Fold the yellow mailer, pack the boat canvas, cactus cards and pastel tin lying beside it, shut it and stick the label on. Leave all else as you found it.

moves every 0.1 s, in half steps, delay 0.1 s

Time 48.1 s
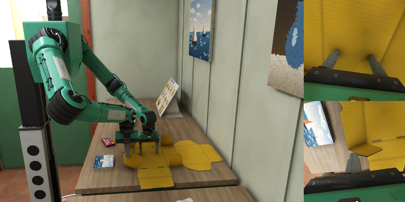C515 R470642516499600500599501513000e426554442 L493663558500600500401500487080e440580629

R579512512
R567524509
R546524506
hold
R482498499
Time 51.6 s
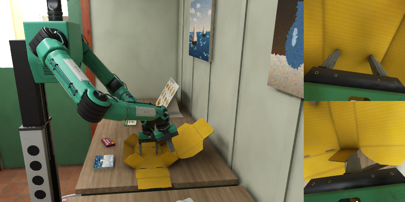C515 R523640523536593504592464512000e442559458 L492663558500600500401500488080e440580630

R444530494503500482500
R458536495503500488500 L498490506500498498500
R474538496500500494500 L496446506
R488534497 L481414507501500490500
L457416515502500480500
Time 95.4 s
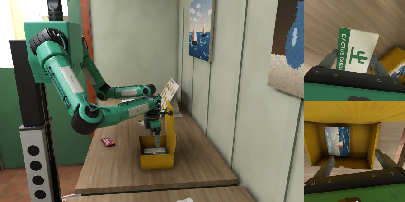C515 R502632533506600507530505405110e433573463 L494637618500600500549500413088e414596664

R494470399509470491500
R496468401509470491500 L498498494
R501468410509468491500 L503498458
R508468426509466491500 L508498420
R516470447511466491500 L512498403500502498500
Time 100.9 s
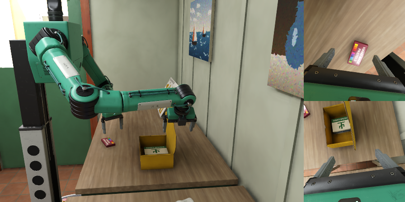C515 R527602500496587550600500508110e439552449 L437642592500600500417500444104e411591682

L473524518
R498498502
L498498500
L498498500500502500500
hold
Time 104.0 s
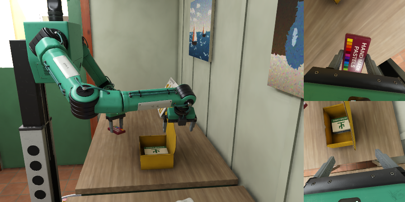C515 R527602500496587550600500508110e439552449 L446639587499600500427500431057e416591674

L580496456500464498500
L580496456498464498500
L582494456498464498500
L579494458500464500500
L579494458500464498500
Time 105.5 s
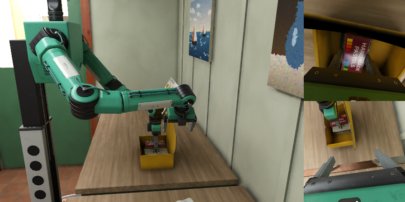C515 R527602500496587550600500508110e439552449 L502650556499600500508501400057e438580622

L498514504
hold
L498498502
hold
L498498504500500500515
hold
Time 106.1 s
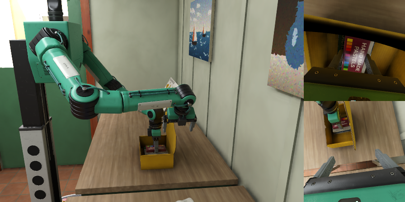C515 R527602500496587550600500508110e439552449 L503655556500600500508500400057e437580621

hold
hold
L496474502
L494430502
L491408517498506498500e511504545
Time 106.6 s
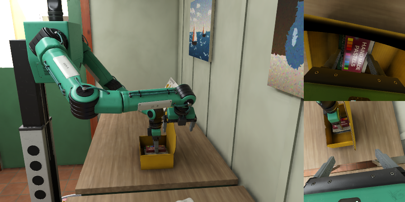C515 R527602500496587550600500508110e439552449 L503653556500600500508500400072e437580621

L486416545496516496500
L480436573495526492500
L477452588493532489500
L477462594493534489500
L477466594493534489500
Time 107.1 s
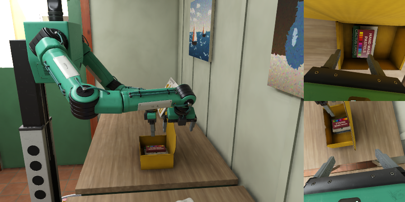C515 R527602500496587550600500508110e439552449 L499634569506600495491496400072e435585643

L477466590493536489500
L479466591493536489500
L486466581491536489500e480482599
L495468566491534489500e490476583
L506468549493534489500e497476562
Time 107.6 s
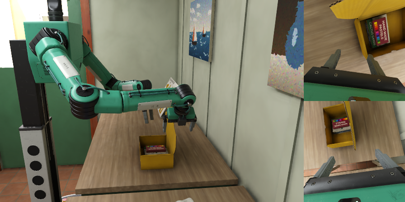C515 R527602500496587550600500508110e439552449 L494625593514598485459492409072e428585672

L511472533493534491500
L518470523493536491500
L523470518493536491500
L527472514493534491500
L527474510491534491500
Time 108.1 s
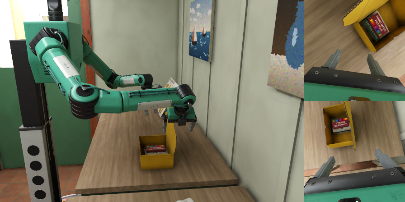C515 R527602500496587550600500508110e439552449 L499617601515595473431491428072e428579685

L532472504491536489500
L532474500493534491500
L534472501493534491500
L532472500493534491500
L532472500491536489500
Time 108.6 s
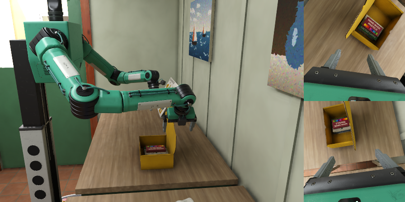C515 R527602500496587550600500508110e439552449 L508610602512591461411493455072e434573687

L532472500491536489500
L532474502493534491500
L532472500493534491500
L524478502494528494500
L510488501496514496500
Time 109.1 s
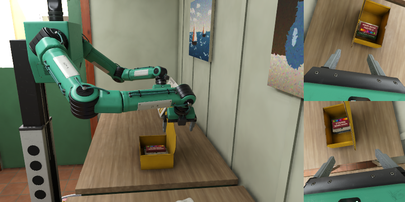C515 R527602500496587550600500508110e439552449 L517603602505587452401498486072e440567685

hold
hold
hold
hold
hold
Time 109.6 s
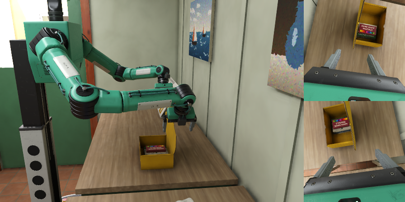C515 R527602500496587550600500508110e438552449 L518602602504586450400500492072e442567685

L498500502
hold
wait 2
Re506490498
Re511472491
Re511460487
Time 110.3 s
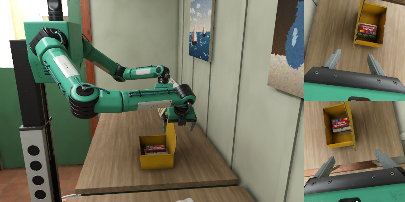C515 R527602500496587550600500508110e439551448 L518602602504586450400500492072e442567685

Re515458489
Re515460491
Re515460493
Re514462495
Re516462497
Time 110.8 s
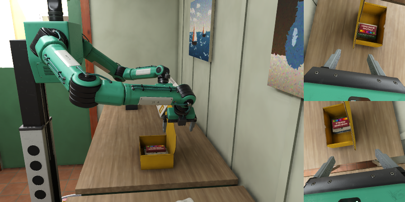C515 R527602500496587550600500507110e441540444 L518602602504586450400500492072e442567685

Re514470499
hold
hold
hold
R494526522500500498460 L495528484500498500464
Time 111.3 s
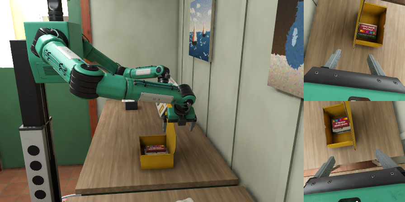C515 R527602500496587550600500508110e443533443 L518602602504586450400500492072e442567685

R491554539500502498460 L497556466500496498500
R492566546500502500460 L497566460
R495556536500500500460 L500556470
R496532522500500498472 L499534484
R495508510
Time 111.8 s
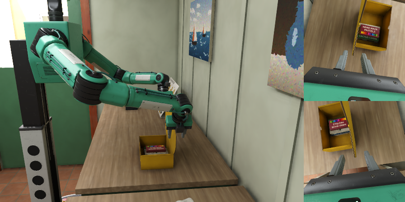C515 R526614508497587550600500507042e445540447 L519615594505587450400501491036e441571678

hold
hold
L498498502
hold
hold
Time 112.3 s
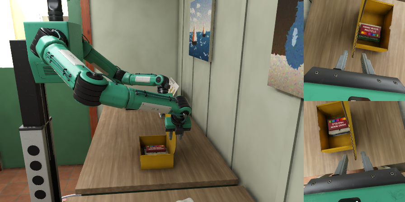C515 R526615509498587550600499507036e444541447 L518616593505587450400501491036e441572677

hold
hold
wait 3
R498496500
L498496502
hold
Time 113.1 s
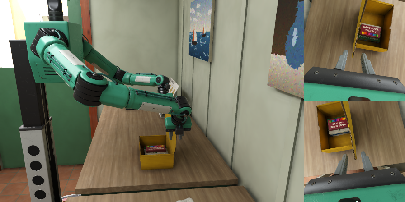C515 R526615509498587550600499507036e444540447 L519616593505587450400501491036e441572677

hold
R498498504500500500464 L498498502500500500464
hold
hold
hold
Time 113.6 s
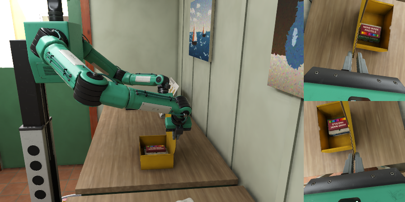C515 R526615509497586550600499507002e444541447 L519616593505587450400501491003e441572677

R496498502500502500500 L496498502500496500500
R488498501500516500500 L488498499500484500500
R480498502500530500500e478488476 L482498499500470500500
R476498504500538500500 L476500496500462498500
R476498504500538500500 L476500494500462498500
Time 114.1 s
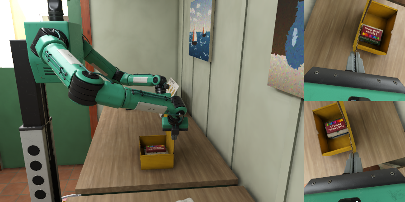C515 R524615509505586550600499492002e441539444 L516616593513587452403501476002e438574679

R477498506500538500500 L479500492498462498500
R477498508500538500500 L479500490498462498500
R475498510500538498500 L479500488498462498500
R475498512502538498500 L479500488498462496500
R477500512502538498500 L479500486498464496500
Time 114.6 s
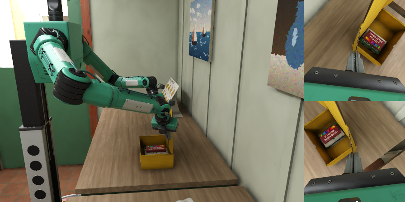C515 R518616510525586545590497457002e433536437 L511616591531586459418502443002e430580680

R479500514502536498500 L479502486498464496500
R479500514502538498500 L481502484498462496500
R479500516502538498500 L481502484498462496500
R479500516502536498500 L483502483498464494500
R479502516504536496500 L483504483496464494500
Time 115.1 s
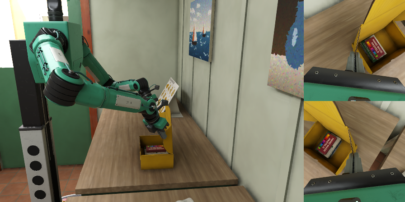C515 R513616513542584535569495428002e427536434 L506617587546584472443504418002e422588674

R481502519504536496500 L483504483496464494500
R480502521504536496500 L483504483497464492500
R482504521504536494500 L483506481497464492500
R482506521507536492500 L485506481497464490500e476520450
R482506521507536492500 L485508481495464490500e476518450
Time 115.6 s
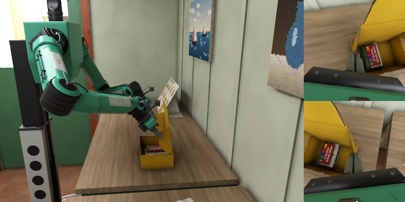C515 R508617517557579521540495408002e423544435 L503618582559580488475504403002e415596662

R480508521509536491500 L485508481495466488500e474518450
R481510519509534489500 L483510481495468486500e470518452
R481512519509532487500e488546523 L483514481493468483500e468516453
R479518514510526481500 L479520484496474478500e462514467
R475524512508520475500 L475526488498480472500e457514483
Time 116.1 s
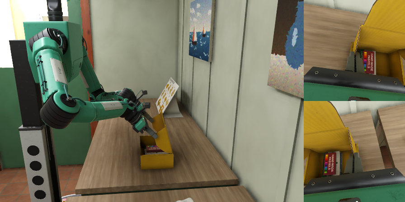C515 R504620522571570506508499400002e420557441 L499621577571570505507500400002e406601649

R471528506506510468500 L473530492499488466500e458512499
R472532502507504466500 L472534496501496464500
R474536500505502464500 L476536498505500462500
R478538500505500464500 L478538500505500462500
R480540500503500464500e462540523 L482540501505502464500
